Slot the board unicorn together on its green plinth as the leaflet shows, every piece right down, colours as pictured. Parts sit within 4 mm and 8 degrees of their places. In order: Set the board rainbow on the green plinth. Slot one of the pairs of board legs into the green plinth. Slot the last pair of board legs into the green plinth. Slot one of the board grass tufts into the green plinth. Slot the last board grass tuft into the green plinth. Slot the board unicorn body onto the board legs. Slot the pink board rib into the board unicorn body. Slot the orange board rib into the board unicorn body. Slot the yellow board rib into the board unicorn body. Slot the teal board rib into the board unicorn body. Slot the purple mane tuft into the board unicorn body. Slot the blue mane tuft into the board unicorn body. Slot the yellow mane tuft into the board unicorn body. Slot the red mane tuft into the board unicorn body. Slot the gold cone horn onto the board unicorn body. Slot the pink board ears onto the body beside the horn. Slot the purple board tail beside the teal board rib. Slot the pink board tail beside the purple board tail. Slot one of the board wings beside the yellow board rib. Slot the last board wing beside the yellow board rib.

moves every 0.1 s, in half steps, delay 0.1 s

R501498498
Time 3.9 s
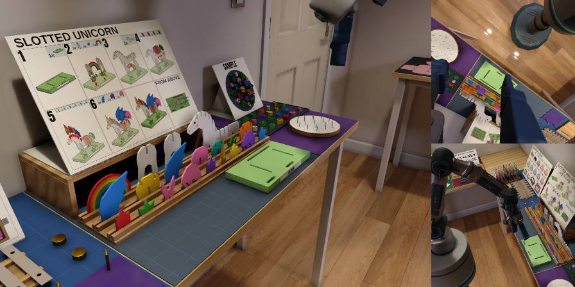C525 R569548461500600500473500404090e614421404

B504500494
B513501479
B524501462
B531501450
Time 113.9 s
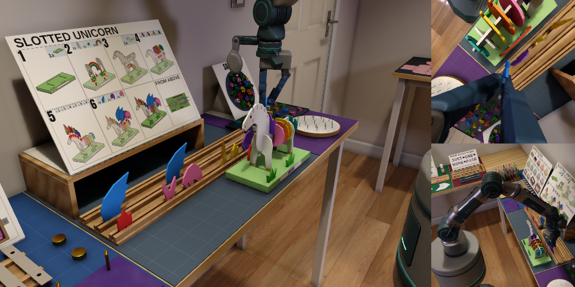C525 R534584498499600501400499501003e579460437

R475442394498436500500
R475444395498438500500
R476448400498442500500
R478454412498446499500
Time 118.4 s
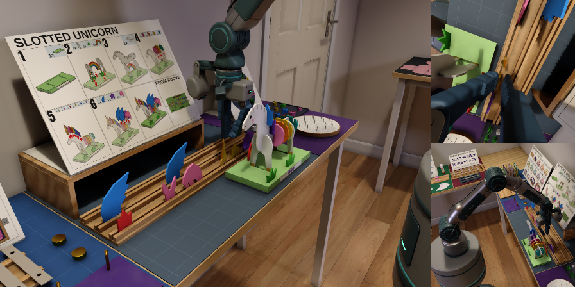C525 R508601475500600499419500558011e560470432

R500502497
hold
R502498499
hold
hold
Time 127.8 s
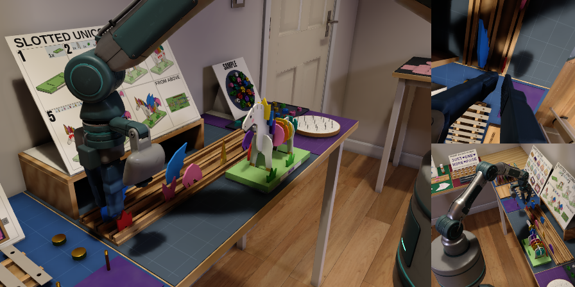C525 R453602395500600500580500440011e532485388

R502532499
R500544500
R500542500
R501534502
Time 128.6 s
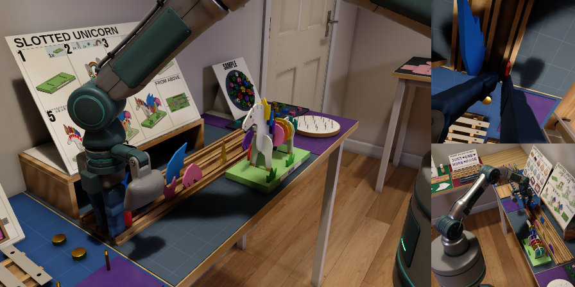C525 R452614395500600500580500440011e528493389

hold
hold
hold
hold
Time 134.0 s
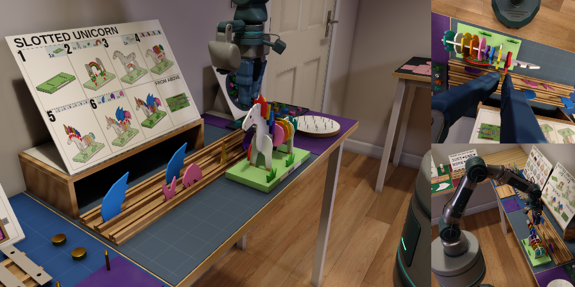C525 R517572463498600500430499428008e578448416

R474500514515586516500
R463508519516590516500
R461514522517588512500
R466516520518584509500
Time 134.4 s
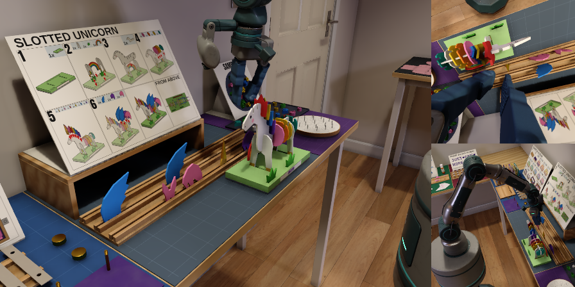C525 R511573466491599514402494481017e575449414

R472518517519582508500
R479528513520576505500
R484554510517566503500
R488574509515554499500
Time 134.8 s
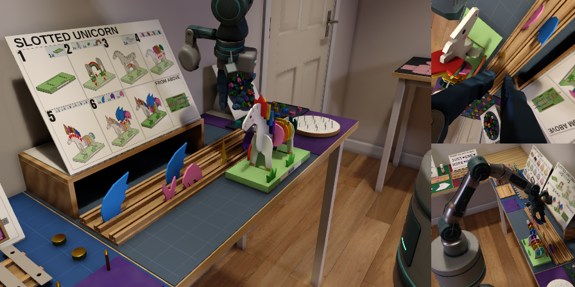C525 R505579470501595530407489536017e564456414

R496570504511540499500
R503548501507528500500
R503520498
R503504497503504500500
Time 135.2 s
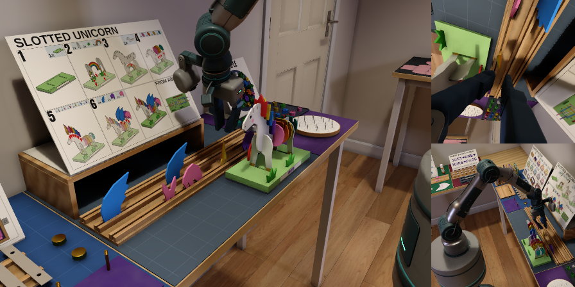C525 R504592471510593534420487559017e556464417

hold
hold
R502514499
R502532499
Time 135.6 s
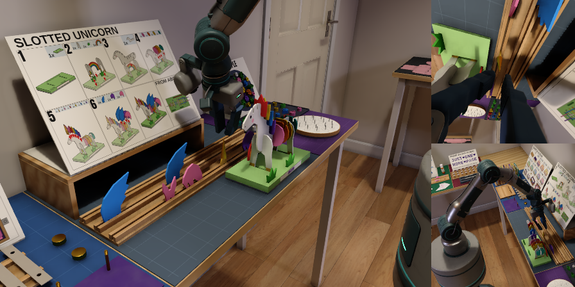C525 R504592471510593535421486559017e556464417

R503544500
R503546500
R502548499
R503544497
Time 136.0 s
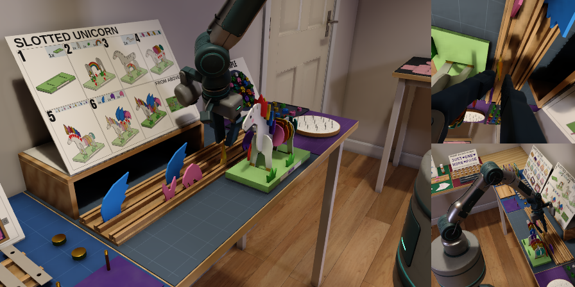C525 R504602471511593535421487559017e551470419

R503532497500498500500
R505520496
R505508496
R503502497498500501483
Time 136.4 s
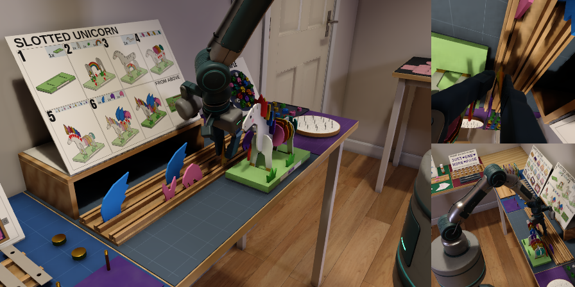C525 R505609471511593535420487559017e549473420

hold
hold
hold
R502496499
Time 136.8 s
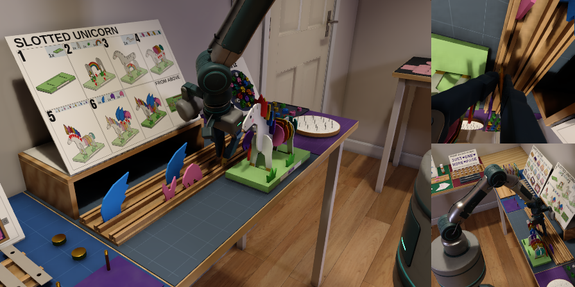C525 R505609471510593534420487559010e549473421

R502490499
R502482499
R502472499
R502466499
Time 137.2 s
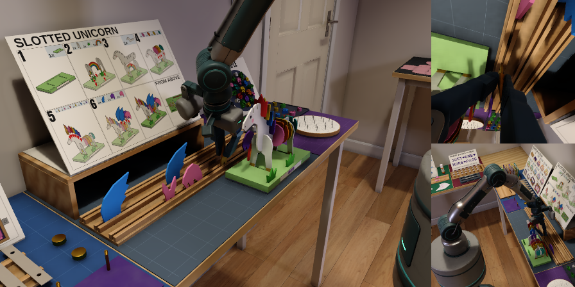C525 R505607471510593534420487559010e551471420

R502458499502496499500
R502446499502494499500
R500420500500490500500
R500398500500486500500
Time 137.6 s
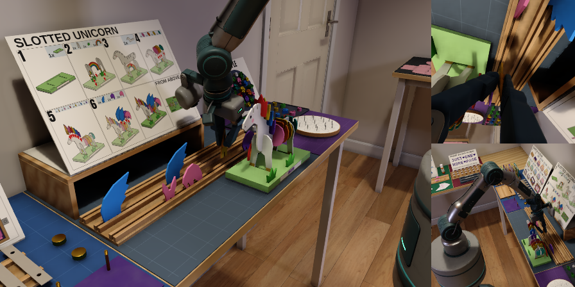C525 R505597471509593535418487556010e556464417

R502384499500482500500
R502380499500482500500
R500378500500482500500
R501380497500482500500
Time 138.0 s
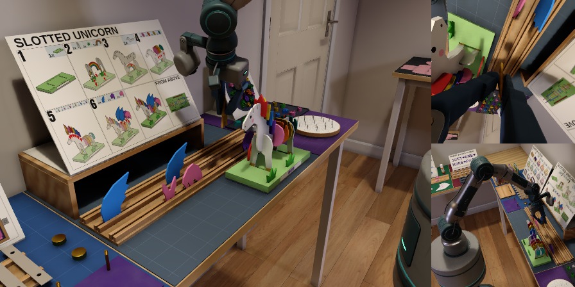C525 R505573471504593536412486545010e568451410

R508394486499476498500
R518414475499464498500
R528444461500440500500
R534468452500420500500
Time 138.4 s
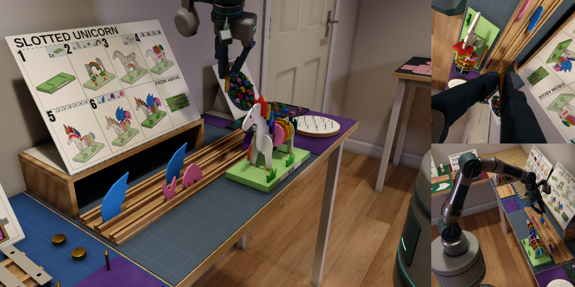C525 R507553467496593536404487523010e582441403

R537486447500414500500
R539496444500416500500
R535508451500422500500
R527518460501428498500
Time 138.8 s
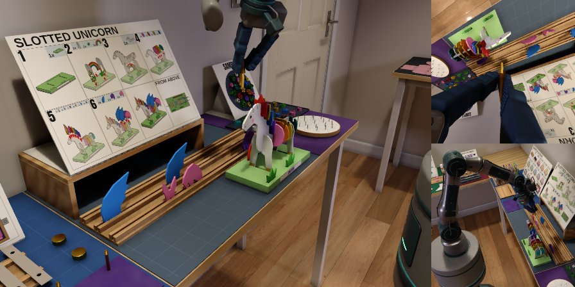C525 R515551456475593528408487463010e597435396

R519524469499434497500
R513530477498442499500
R508532486500450500500
R505522494500470500500
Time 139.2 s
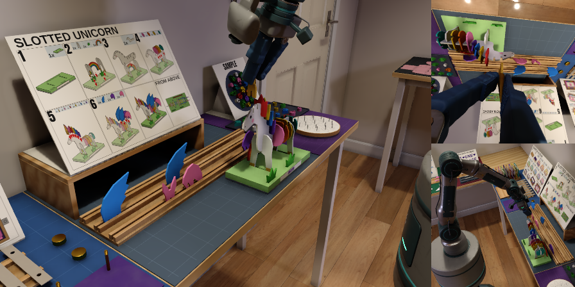C525 R518557450466593513434487426010e598435399

R503506497500488500500
hold
hold
R502502496499500498500
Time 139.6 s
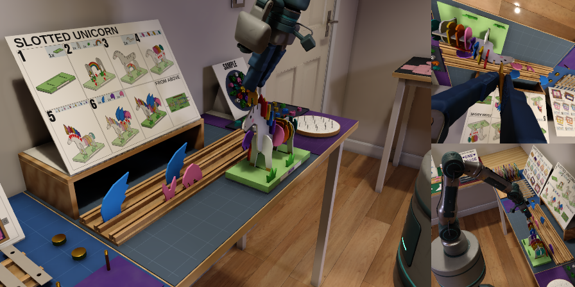C525 R518559450465593510441487420010e597435400

R502508496497500497500
R502522496
R503534497
R503536497
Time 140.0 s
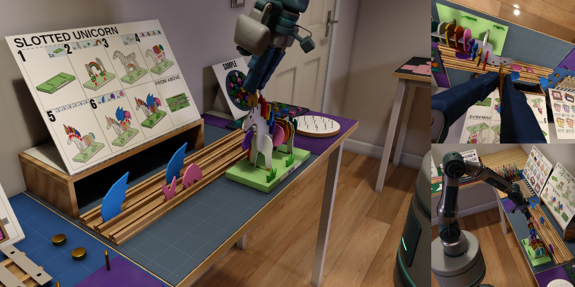C525 R518562449466594509441487420010e594437402

R503528500
R502514499
R502502499
hold
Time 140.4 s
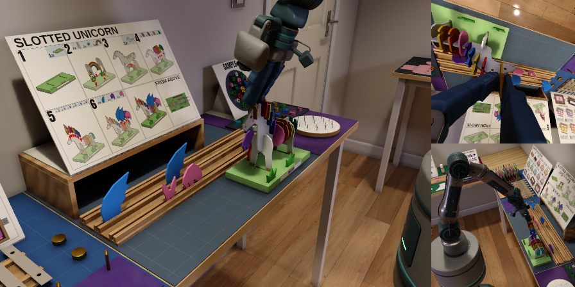C525 R518567450466594509441486420010e592438404

hold
hold
R502496499
R502494499502500499510
R502494499502500499506
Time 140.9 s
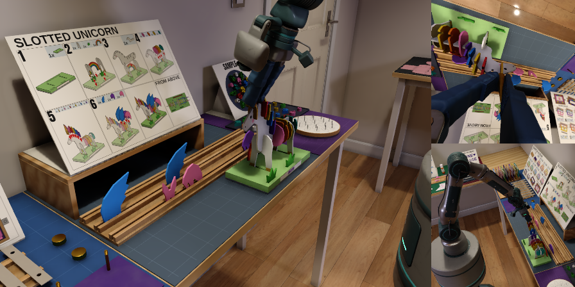C525 R519567450466594509441487420010e592438403

hold
hold
R500496497
R500478497
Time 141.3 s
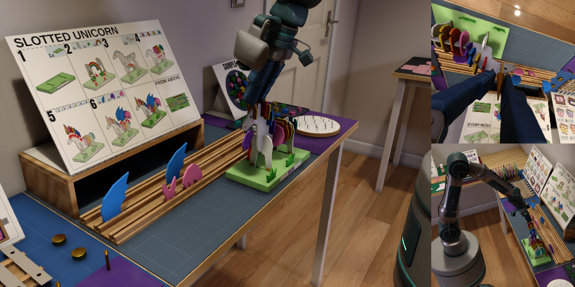C525 R519567450467594510441487420016e592438403

R499456496
R500434497
R500428497500496500500
R502448496499480496500
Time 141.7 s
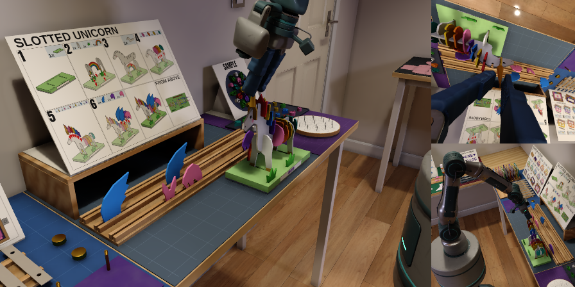C525 R518557449467594510441487420016e599435398

R499476496498462491495
R493496493497456490500
R482506485499456491500
R461520470502456490500
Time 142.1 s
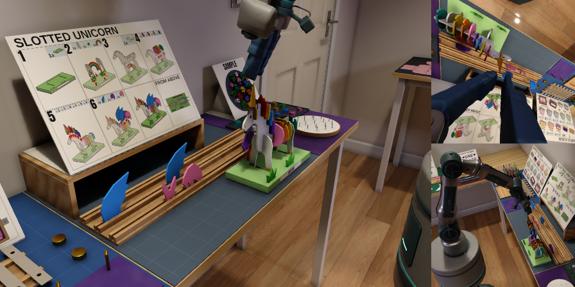C525 R517553448471596501463489408011e596436400

R438534456503454490500
R418546447503450489500
R411550442504446489500
R410552441505442489500
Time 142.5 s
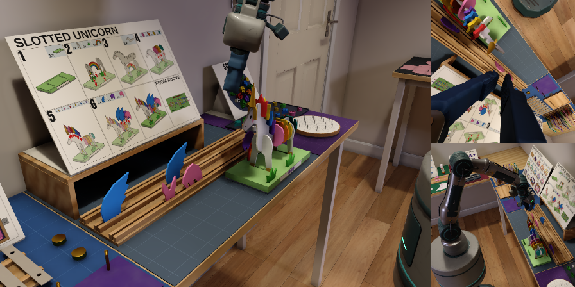C525 R503561439480598494497493400011e579443404

R408552441506442490500
R410554443507442491500
R414558445508440492500
R427570453509442493500
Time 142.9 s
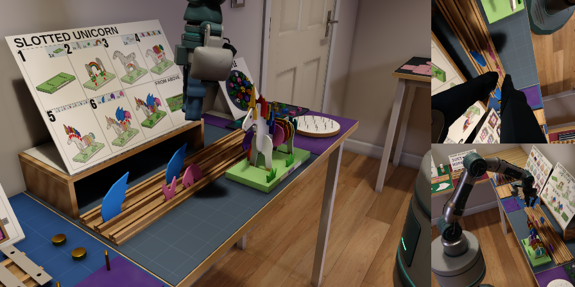C525 R483573427492599492539496408011e559456403

R443582466510444494500
R464590478509450496500
R481588488508458499500
R494572497506470500500
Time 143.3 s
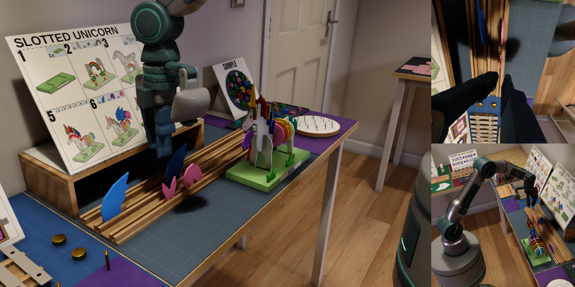C525 R472591420500600497572498430011e545470402

R500550500503480500500
R504524502503488500500
hold
R503498500
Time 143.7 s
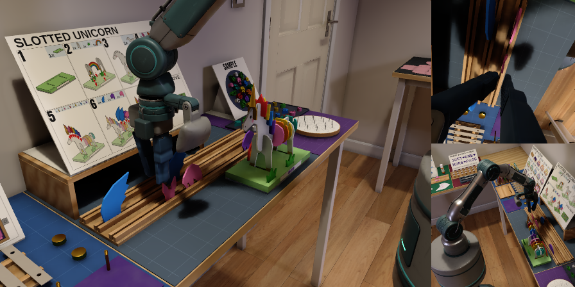C525 R472600420501600500581499441011e542474402

hold
hold
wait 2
R502496503
hold
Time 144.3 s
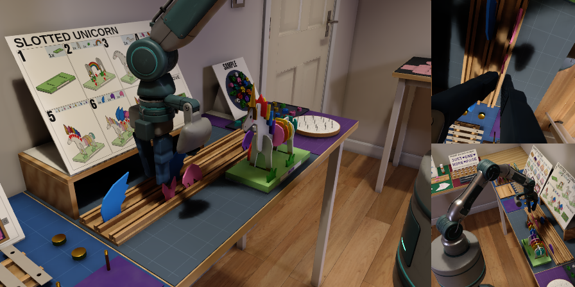C525 R472600420500600500581500441011e542474402

hold
hold
R503514500
R503528500
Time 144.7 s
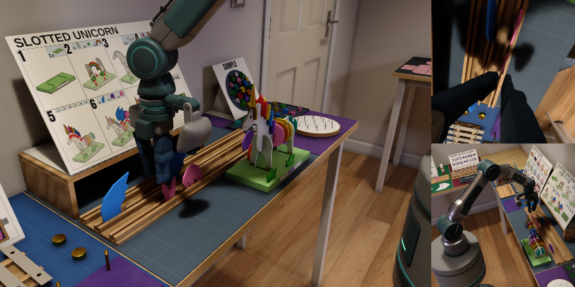C525 R472600421500600500581500441011e541474402

R504538502
R503536500
R503530500
R501520502
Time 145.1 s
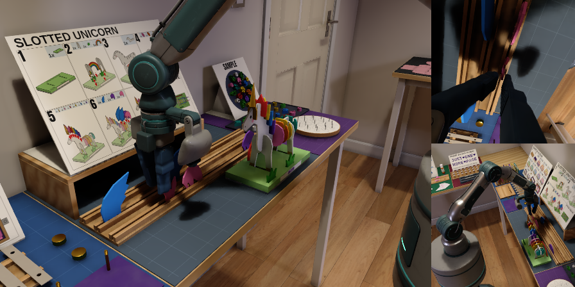C525 R472609421501600500581499441011e538479403

R500508503
R501500502500500503489
hold
hold
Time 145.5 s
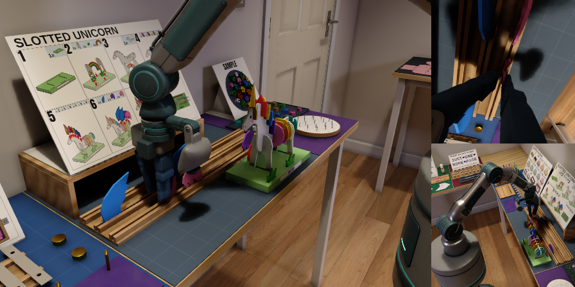C525 R471611421500600500581500441011e538479403

R502498499
hold
hold
hold
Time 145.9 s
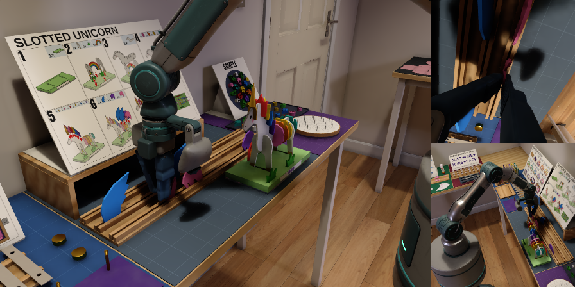C525 R471611421500600500581500441003e538480403

R503490500
R503482500
R503472500
R503466500
R503456500
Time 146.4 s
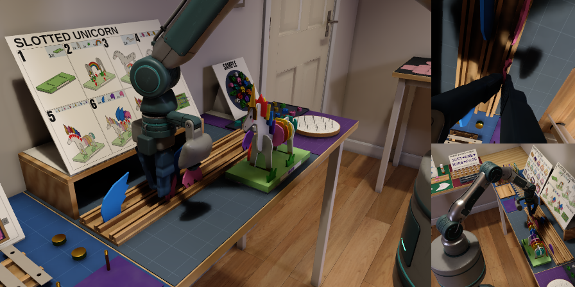C525 R472607421499600500581500441003e540477403

R504446502
R509426508
R517410520499504498500
R533408541499526498500
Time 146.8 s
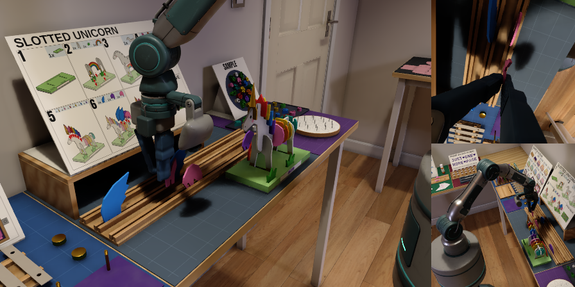C525 R472594422499600500580501441003e546468402

R549418561499552498500
R563438578499568498500
R571454589499572499500
R576464591499572497500
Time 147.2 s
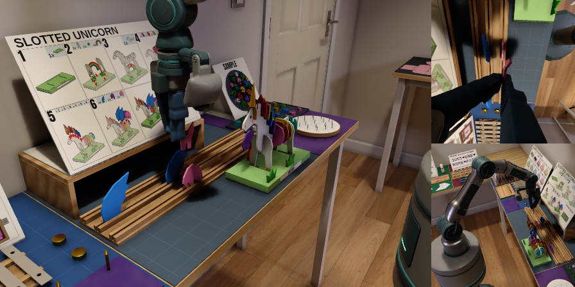C525 R483579436499600499552499414003e557459408

R576466590501572498500
R575464588501574498500
R578458579500576498500
R581444551500576500500
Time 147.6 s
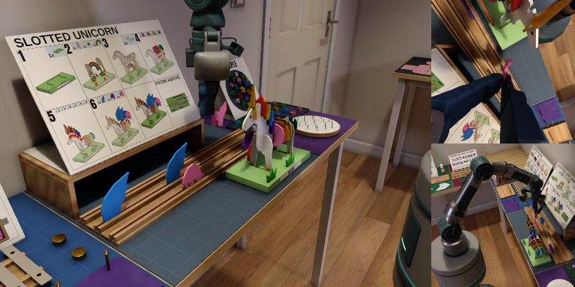C525 R499572455499600498499498400003e568453415

R584434517500574500500
R574436493500566500500
R559450482499554498500
R536482483499532498500
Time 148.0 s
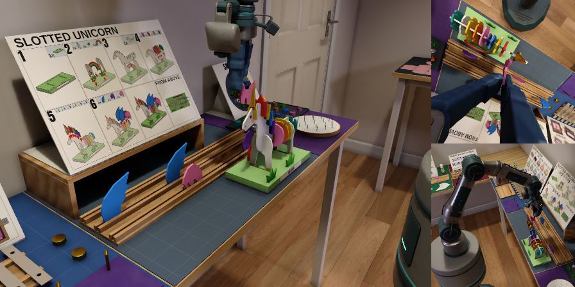C525 R515559459498600499450498414003e582443410

R518508488499514498500
hold
R503502498
hold
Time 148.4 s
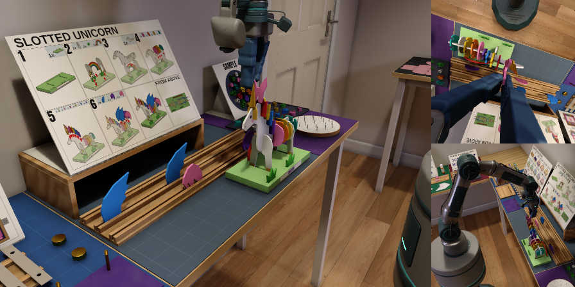C525 R518560457499600498441498419003e583443410

hold
hold
hold
R499498496
hold
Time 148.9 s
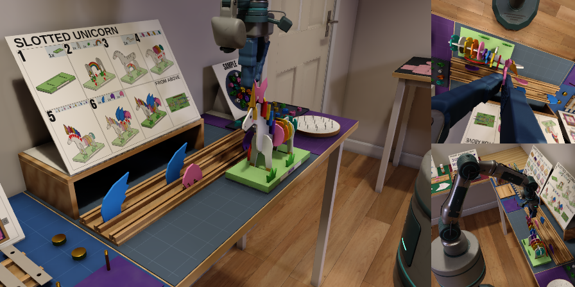C525 R519560457499600499441498419003e583443410

hold
R500498497
hold
hold
R500498500500502500500
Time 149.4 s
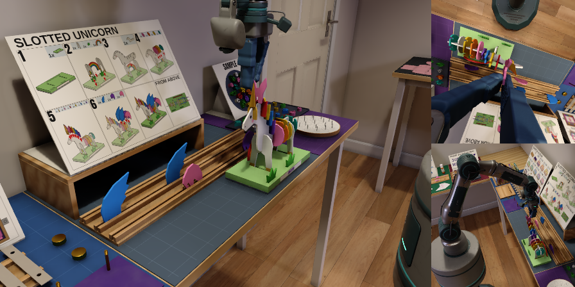C525 R518560457499600499441498419003e583443410

R500502500
R502518499
R502532499
R502536499
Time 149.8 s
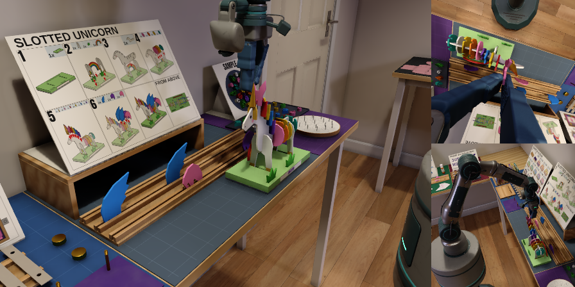C525 R518564457499600498440498420003e581444411

R502528499
R503514498
hold
hold
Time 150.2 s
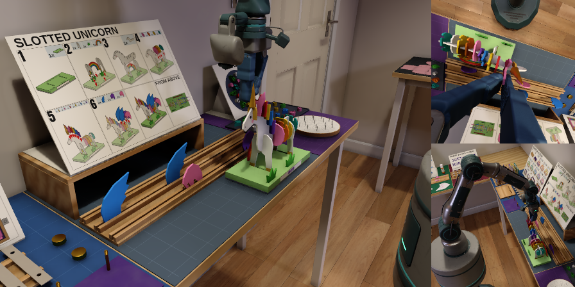C525 R518568457499600498440498420003e580445412

hold
hold
R500498497502500499507
R500498497502500499510
R500498497500500500503
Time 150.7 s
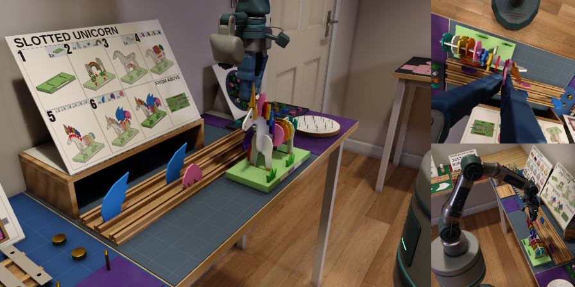C525 R518568457499600499440499420015e579445412

R498498501
R486496511
R473494518500504500500
R479492516502524503500
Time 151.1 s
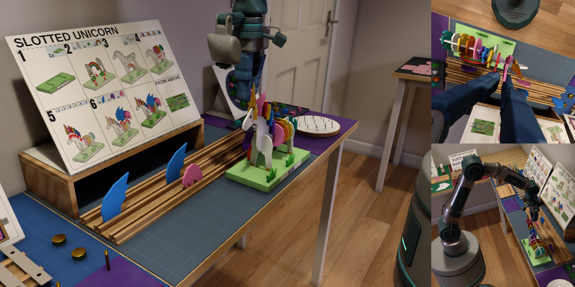C525 R515567459499600499439498420008e577447414

R495490509506544505503
R506490516508552506500
R509494534510556507500
R517504566514570505500
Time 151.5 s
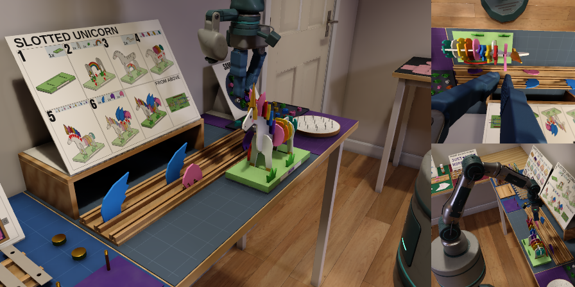C525 R515566464496600505415499447011e579446414

R524510595516586505500
R528520606518596504500
R529530600518598500500
R525550584518588497500
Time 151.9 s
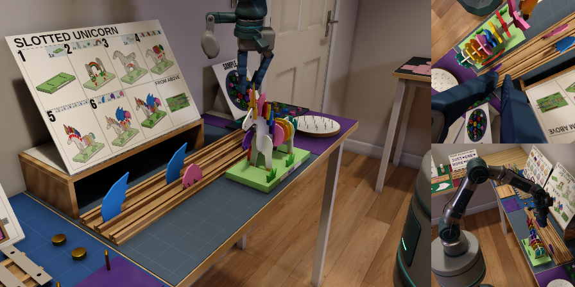C525 R520571484502598517401500511011e576451422

R520572564516572496500
R513592538512554497500
R507600517509540496500
R505586502507528496500
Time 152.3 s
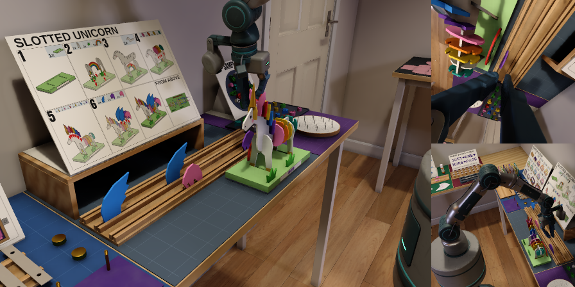C525 R523589494514597521415501552011e567464432

R502560496506518499500
R502528496503508501500
hold
R500498497500500500500
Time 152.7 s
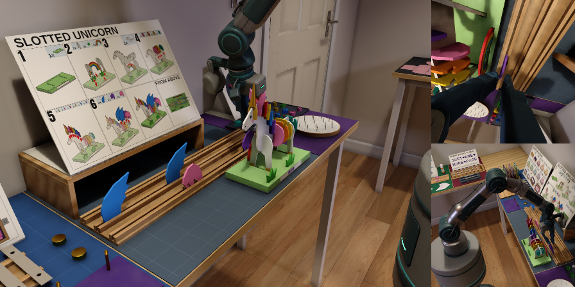C525 R523598494516596522420500559011e563469434

hold
R500500497
R500512497
R500528497
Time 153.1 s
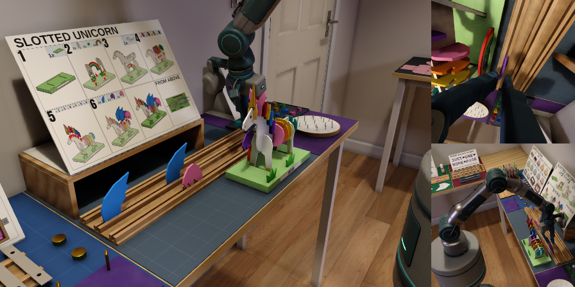C525 R523599494517596522420500559011e563470434

R500538497
R502538496
R504528495
R504518495
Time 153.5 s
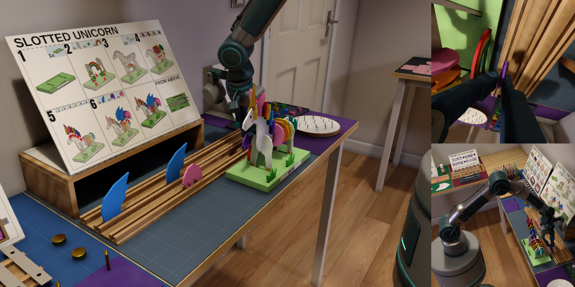C525 R523607494517596522420500559011e560474436

R502508496
R500502497500500500489
hold
hold
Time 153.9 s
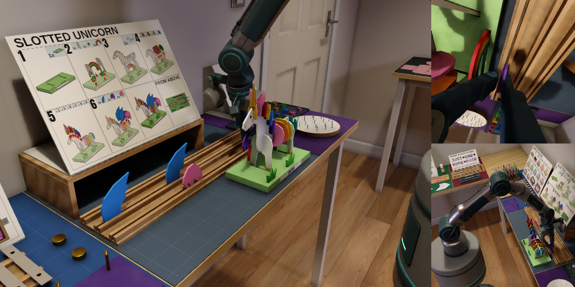C525 R523608494517596522420500559007e560475437

hold
hold
R502488499
R502480499
R500472497
